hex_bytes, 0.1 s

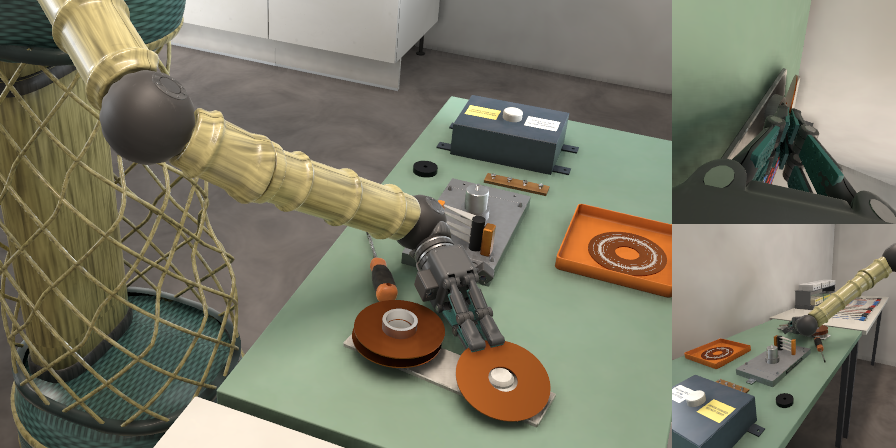R 229 834 1000, 34 26 -90, 8 -97 -25, 2. Camera 1701, 2 54 84, 100 -3 0

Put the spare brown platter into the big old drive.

7FF82F7F7800800800FFE
